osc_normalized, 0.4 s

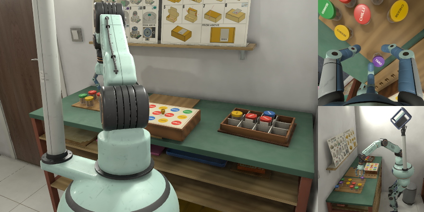R 480 467 110, 12 15 -98, 23 -97 -12, 56, tips 0 -36 147, 31 18 147, -31 18 147. Base. Camera -571 -399 535, 82 44 -37, 45 -89 -5

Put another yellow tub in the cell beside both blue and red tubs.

[-0.062, 0.507, -0.047, 0.027, -0.015, 0.004, 0.20, 0.000, 0.000, 0.000, 0.000, 0.000, 0.000, 0.000, 0.000, 0.000, 0.000, 0.000, 0.000]
